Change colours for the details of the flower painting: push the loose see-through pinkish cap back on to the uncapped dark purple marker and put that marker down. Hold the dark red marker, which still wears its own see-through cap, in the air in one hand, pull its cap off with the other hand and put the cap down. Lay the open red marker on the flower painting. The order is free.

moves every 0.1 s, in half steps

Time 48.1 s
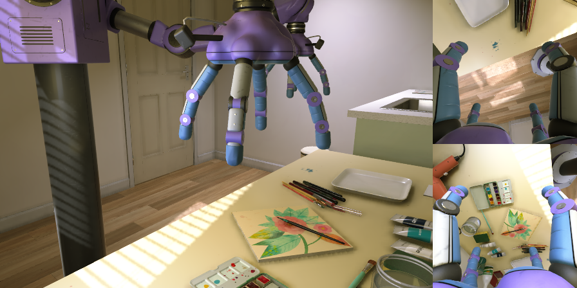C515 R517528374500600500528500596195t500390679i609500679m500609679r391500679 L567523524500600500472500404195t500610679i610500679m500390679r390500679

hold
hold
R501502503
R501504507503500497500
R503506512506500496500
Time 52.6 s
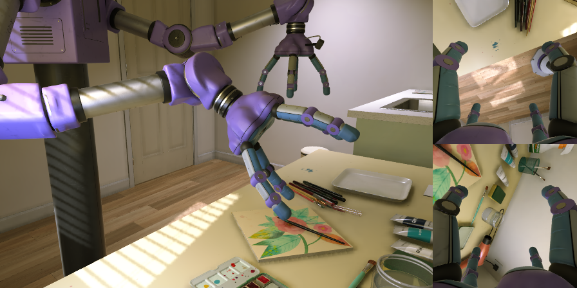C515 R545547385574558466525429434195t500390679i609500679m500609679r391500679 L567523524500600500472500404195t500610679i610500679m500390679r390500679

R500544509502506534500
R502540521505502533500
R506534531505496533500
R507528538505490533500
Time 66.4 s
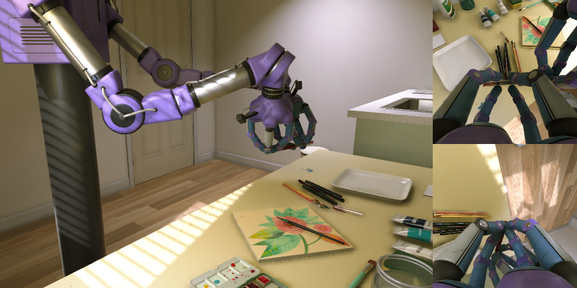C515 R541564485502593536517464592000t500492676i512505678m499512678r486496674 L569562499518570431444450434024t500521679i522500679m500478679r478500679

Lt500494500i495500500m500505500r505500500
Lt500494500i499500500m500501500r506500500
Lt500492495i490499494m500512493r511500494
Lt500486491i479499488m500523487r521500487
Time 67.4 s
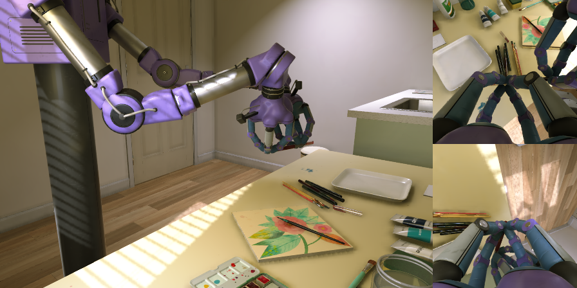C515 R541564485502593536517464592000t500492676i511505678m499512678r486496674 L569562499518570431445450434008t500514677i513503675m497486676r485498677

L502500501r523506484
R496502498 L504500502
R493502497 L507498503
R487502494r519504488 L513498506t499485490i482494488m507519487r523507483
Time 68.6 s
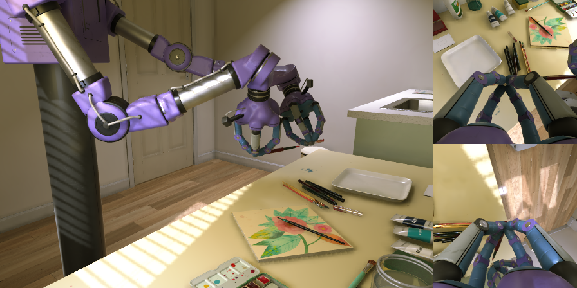C515 R532565482502593536517464592000t500492676i511505678m499512678r486495674 L578561503518570431444449434008t500514676i513503675m497486676r485498677

R500500500 L502500501t499485491i482491488m510519488
Lt499485490
Lt498484490r524513482
R499500497 L500502500502500501500t498484490i482490488m511519488
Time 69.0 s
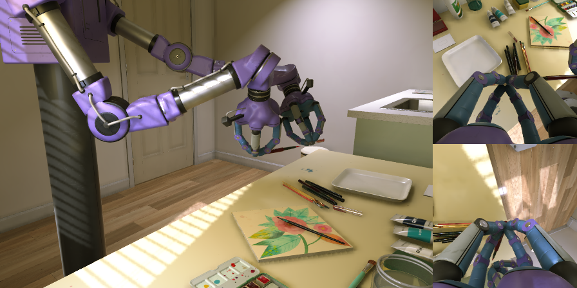C515 R532565482502593536517464592000t500492676i511505678m499512678r486495674 L579561503518570431445450434008t500514676i513502675m497486676r485498677

R498504486497506501500 L495508502505498502500t498484490r524514482
R495508472496514500500 L491514505508494506500t498484490
R492512448491524500500 L483524508515488511500t498485490r524515482
R488516429487532499500 L479530513520484513500t498485491i482489488m512519488
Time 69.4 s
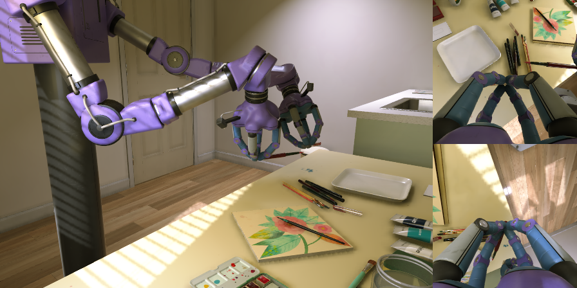C515 R531567474506595531528469591000t500492676i511505678m499512678r486495674 L576565505518577438451452427008t500514676i513502675m497486676r485498677

R487518420487536501500 L475538513524482515500t498485491
R486520417486536502500 L475540517525480518500t498485491r524516482
R488522418486536502500 L476538515524480520500t498485491i482488488
R486522417486536502500 L476538515524480520500t498485491m513519488
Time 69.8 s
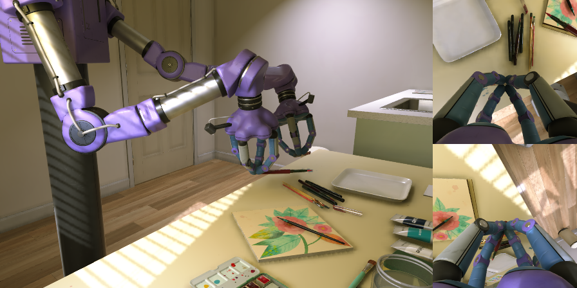C515 R528571456512597519552478582000t500492676i511505678m499512678r486495674 L571574509515588455469461414008t500514677i513502676m497486676r485498677

R488520418487536505500 L476538514522480519500t498485491
R490520419487536505500 L476540514520482520500t498485491
R488520418486538507500 L482540512515488515500t498485490
R488520418488538508500 L490538509511492509500t497485490i482488487m513519487
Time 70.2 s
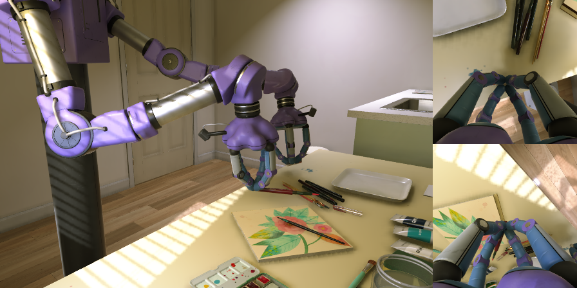C515 R526575438511599507574487567000t500492676i511505678m499512678r486495674 L566582512508594467483469406008t500514676i513502676m497486676r485498677

R491520417488536508500 L494534504506496505500t497485490m514519487
R489522421488534508500 L500526500t497485490
R492526435490528507500 L500518500t497485490i482487487
R493532453493520506500 L500510500t497485490
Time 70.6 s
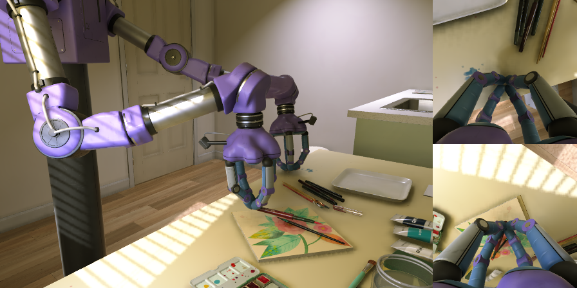C515 R524581422506600497587496549000t500492676i511505678m499512678r486495674 L566587512507595469485470406008t500514676i513502676m497486676r485498677

R496532474497512503500 Lt497485490m515519487
R499528493 Lt497485490
R500520500 Lt497485491i482486487
R500512500 Lt497485491
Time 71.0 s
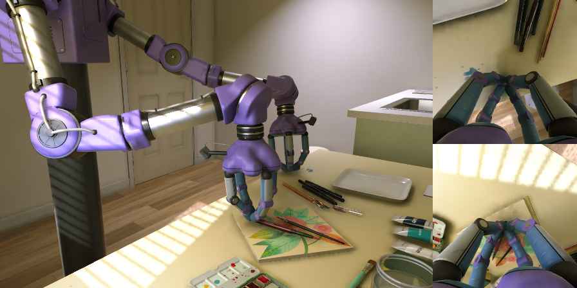C515 R524586420505600496589497546000t500492676i511505678m499512678r486495674 L566588512507595469485470406008t500514676i513502676m498486676r485498677

R500504500 Lt497485491
Lt497485491m516519487
Lt497485491
Lt497485491i482485487
Lt497485491
Rt500513491i477496484m501476483r516504490 Lt498492495i490496494m505510494r513505491
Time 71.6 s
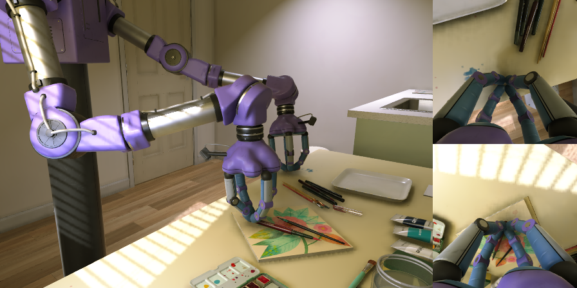C515 R524586420505600496589497546000t500492676i511505678m499512678r486495674 L566588512507595469485470406008t500514676i513502676m498486676r485498677

Rt500502497i490496493m501489492r507504497 Lt500501500i500501500m500501500r500501500
Rt500490501i505496499m501505499r496504503 Lt500502500i502500500m500498500r498500500
Rt500486503i511496502m501511501r492504505 Lt500504500i504499500m500496500r496500500
Ri510497502r492504504 Lt500504500i505499500m501495500r496500500
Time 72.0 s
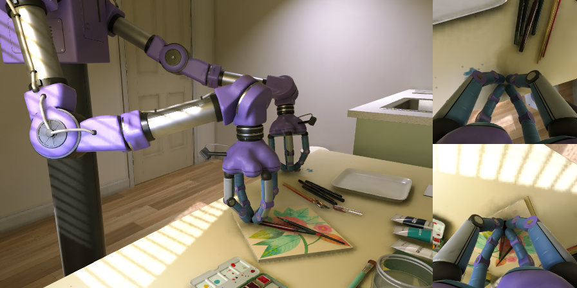C515 R524586420505600496589497546018t500481678i518501678m499518678r481499678 L566588512507595469485470406014t500517677i516502676m497483676r482497677

Rm501507502r495502502 Lt500504500r496501500
Lt500505501i505499502m501495501r496501501
Lt500504502i505499503m502496502r496502502
R500494500 L501494503t500504502i505499502m502496502r496502502
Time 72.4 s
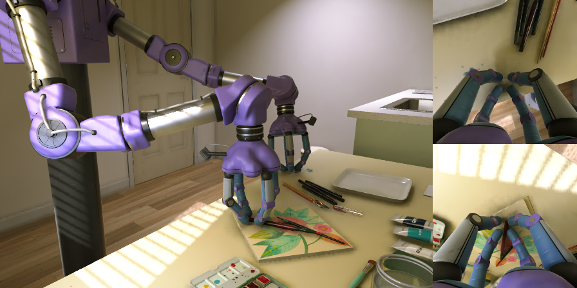C515 R524586420505600496589497546025t500477679i522500679m500522679r478500679 L566588512507595469485470406026t500523678i522501678m499478678r478499678

R500484500 L500484504i503499501
R504472502500502500500i501500500m500501500r499500500 L498470510499498502500t500501500
R515462507500504500500 L497458516496494505500
R536466512503508499500 L499460522494488508500
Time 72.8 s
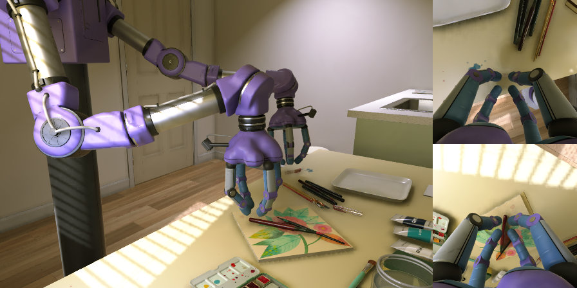C515 R526580421506600496590496544026t500477679i523500679m500522679r477500679 L565581515506594468488469406028t500524678i524500678m500476679r476500679

R566480519503512499500 L503468523491478516500
R588494524503518499500 L504478521489472519500
R599498529502520496500 L505480524487470520500
R601500530502520495500 L503482523485470519500
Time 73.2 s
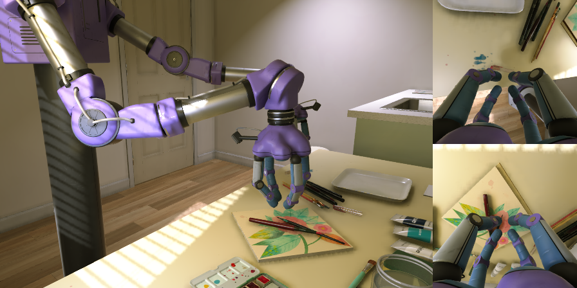C515 R544578427506600498595495532026t500477679i523500679m500523679r477500679 L566576519501592461512461409029t500524678i524500678m500476679r476500679

R602502528502520495500 L503480523483470519500
R602502528502522495500 L503482523481470518500
R602502528502522495500 L503482523481470518500
R600500527501520492500 L503482523482470516500
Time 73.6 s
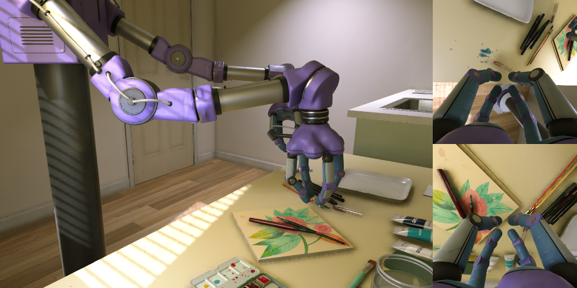C515 R566579433508600500598493517026t500477679i523500679m500523679r477500679 L567571523500586449537453420029t500524678i524500678m500476679r476500679

R594500524501518492500 L502484521481472513500
R583504524501516494500 L502486521482472512500
R572510519501514494500 L502484521480472511500
R556516516501512494500 L502482521481472509500
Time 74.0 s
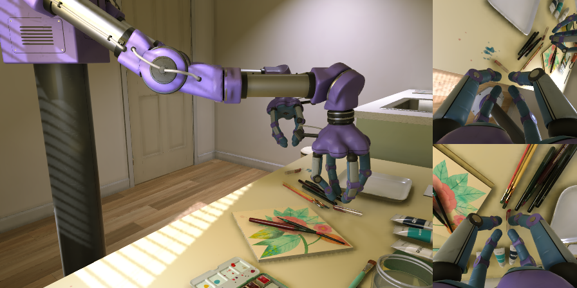C515 R582580437510599500599490506026t500477679i523500679m500523679r477500679 L567568527505579438556447437029t500524678i524500678m500476679r476500679

R532518508 L499484522479472508500
R512518503 L502486521479472508500
R503512499 L501488518482478507500
L501490512488484503500
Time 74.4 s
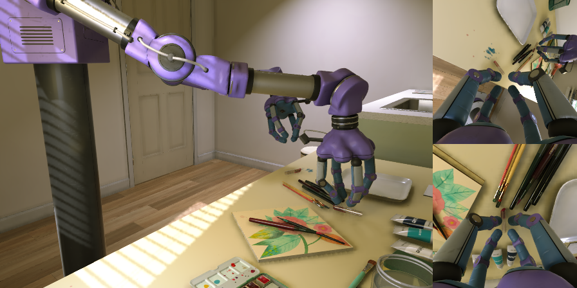C515 R585583438512599500599488504026t500477679i523500679m500523679r477500679 L568564531513570430569443455029t500524678i524500678m500476679r476500679

L500496504493492501500
hold
hold
hold
hold
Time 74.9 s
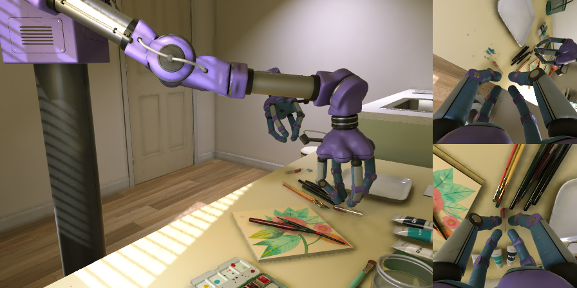C515 R585583438512599499599488504026t500477679i523500679m500523679r477500679 L568564531515569429570442458029t500524678i524500678m500476679r476500679

R501506498502500501500
R502512496503500499500
R502516496503498499500
R499520497504498500500
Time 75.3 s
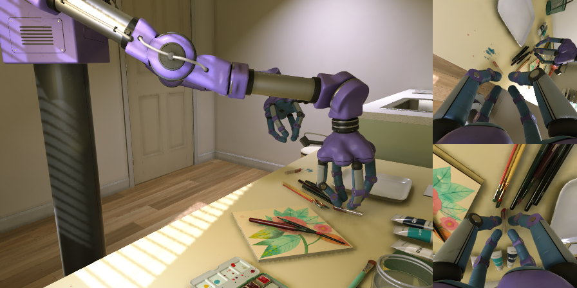C515 R585585438512599501599488504026t500477679i523500679m500523679r477500679 L568564531515569429570442458029t500524678i524500678m500476679r476500679

R501516498
R500514500
R502510501
R499508502
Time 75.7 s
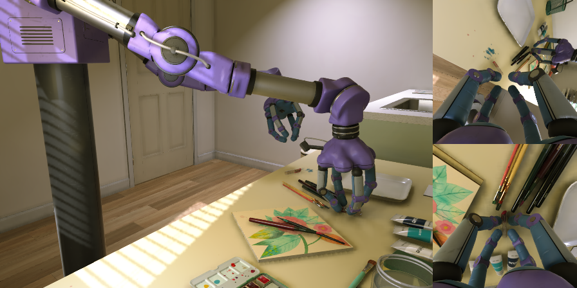C515 R585588438512599502599488505026t500477679i523500679m500523679r477500679 L568564531515569429570442458029t500524678i524500678m500476679r476500679

hold
hold
hold
Rt500505500i495500500m500495500r505500500
hold
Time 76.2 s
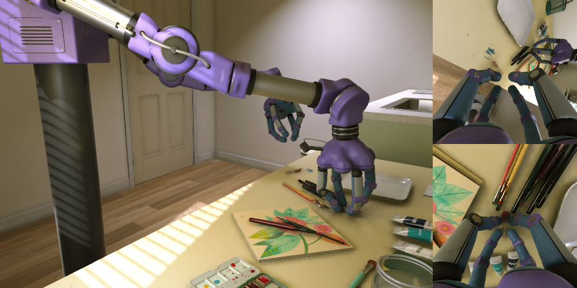C515 R585588438512599502599488505024t500479679i522500679m500522679r478500679 L568564531515569429570442458029t500524678i524500678m500476679r476500679

Rt500506500i495500500m500494500r505500500
Rt500506500i494500500m500494500r505500500
Rt500501500i499500500m500499500r506500500
Rt500503498i495500497m500494497r505500497
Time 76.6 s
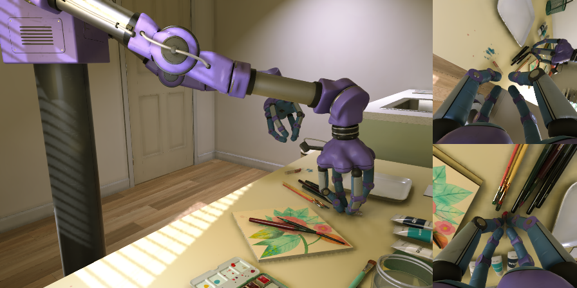C515 R585588438512599502599488505015t500484680i518501680m500518681r483500680 L568564531515569429570442458029t500524678i524500678m500476679r476500679

Rt500506496i491499494m500490494r507500495
Ri492499495
Ri494499497m499493496r505501497
Rm498493496r505502497
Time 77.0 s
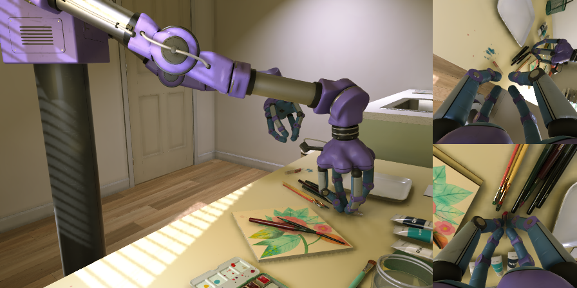C515 R585589438512599502599488505011t500485679i516501678m501516678r485499678 L568564531515569429570442458029t500524678i524500678m500476679r476500679

Rt500506497i494498497m498492496r506502497
Rt500506496i492498496m498491495r507502496
Rt500507496m498490495r508503496
Ri491497495m498490494r509503495
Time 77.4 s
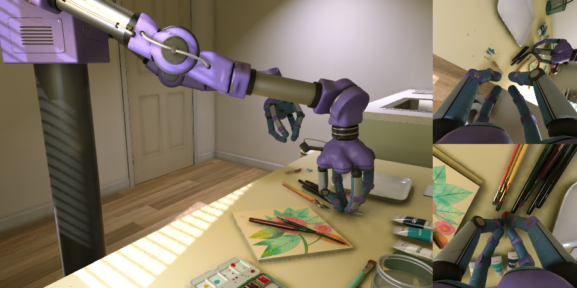C515 R585589438512599502599488505011t500485678i516501678m501516678r485499678 L568564531515569429570442458029t500524678i524500678m500476679r476500679

R501492498
R500480500m497489494
R500466500
R497460503500504500500
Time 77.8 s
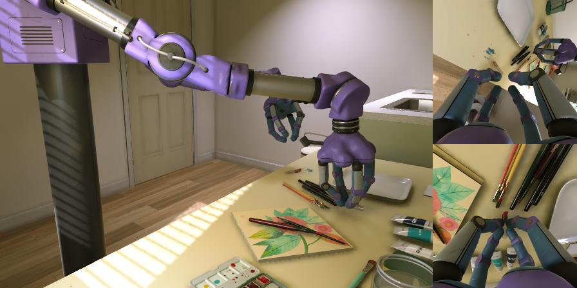C515 R585583438513599502599487504011t500485678i515501678m501516678r485499678 L568564531515569429570442458029t500524678i524500678m500476679r476500679

R490466507500514500500
R482480512500522500500
R477492516499530502500i492496496r509504495
R475498517498536504500
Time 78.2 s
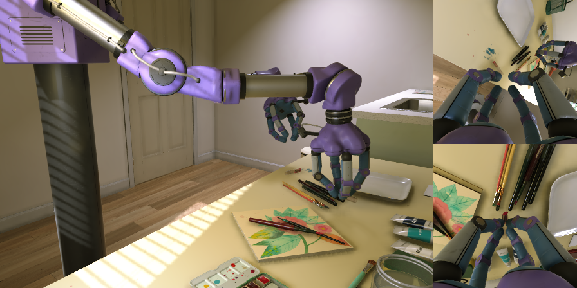C515 R581580440513599500598488487011t500485678i515501678m501516678r485499678 L568564531515569429570442458029t500524678i524500678m500476679r476500679

R474500519498538504500
R472500518499538502500
R471500520499538502500
R472500518498538504500i492495496m496489494r509505495
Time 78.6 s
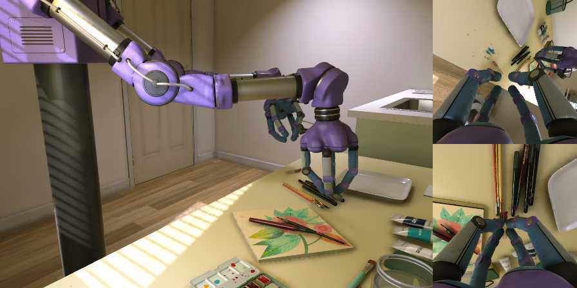C515 R575579444511599496591489460011t500485678i515501678m501516678r485499678 L568564531515569429570442458029t500524678i524500678m500476679r476500679

R474500519498538504500
R473500521499536502500i490499495m499489494r510501495
R471500520501536503500
R472500518501538503500
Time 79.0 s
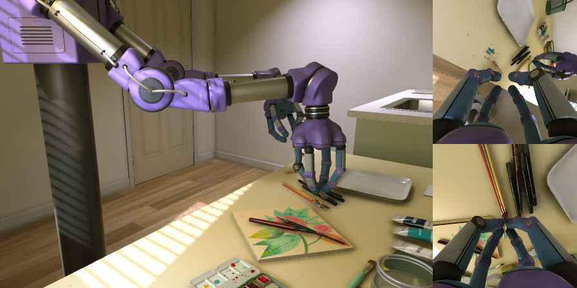C515 R569579448508599493577490436010t500485678i515502678m501515678r486498678 L568564531515569429570442458029t500524678i524500678m500476679r476500679

R474500519501538503500
R471502520500538504500 L499500502
R472500518498538504500
R475500517498536504500i491497495r508503495
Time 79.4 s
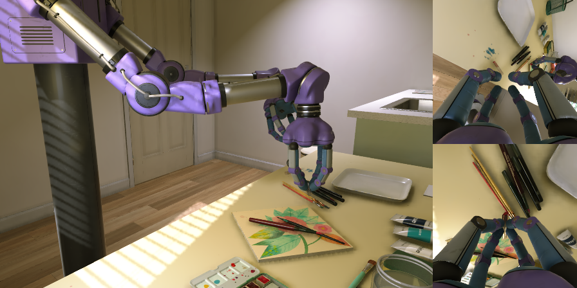C515 R563579452504600491556491418010t500485678i515502678m501515678r486498678 L568564531515569429570442458029t500524678i524500678m500476679r476500679

R474500519501536503500
R472500518501538503500
R472500518501538503500
R472500518501538503500
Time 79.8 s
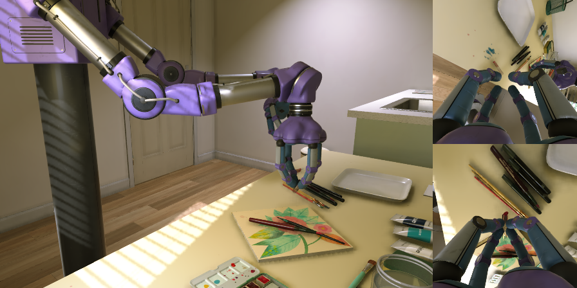C515 R557579456500600491531492405010t500485678i515502678m501515678r486498677 L568564531515569429570442458029t500524678i524500678m500476679r476500679

R474498519501538503500i491496494m498490494r508504495
R474500519501536503500
R472500518501536503500
R473500516501538503500
